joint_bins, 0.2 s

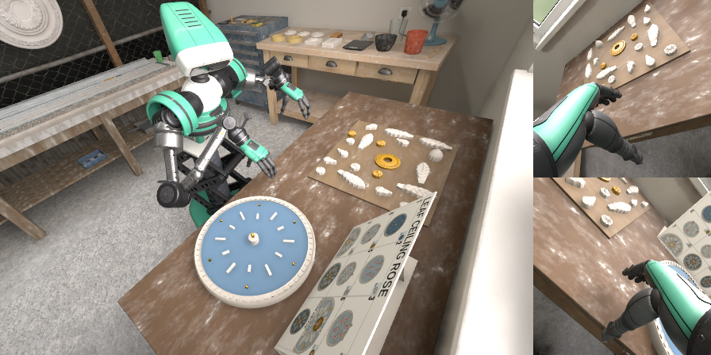R joints 41 45 -25 143 37 -108 51, 432 -165 862, -3 0 -100, 100 0 -3, 96, tips 15 -12 123, 21 106 124, 4 106 125, -13 107 122, -28 104 102. L joints 73 45 -40 135 53 -112 62, 456 135 944, -1 0 -100, -100 0 1, 96, tips 15 12 123, 21 -106 124, 4 -106 125, -13 -107 122, -28 -104 102. Torso joints 148. Base. Camera 829 -780 1486, -38 63 -68, 89 44 -10

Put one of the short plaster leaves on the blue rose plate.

129 128 128 129 128 127 128 255 128 128 128 128 128 128 128 128 128 128 128 128 128 128 128 134 127 133 133 132 121 131 255 128 128 128 128 128 128 128 128 128 128 128 128 128 128 128 114 128 128 128
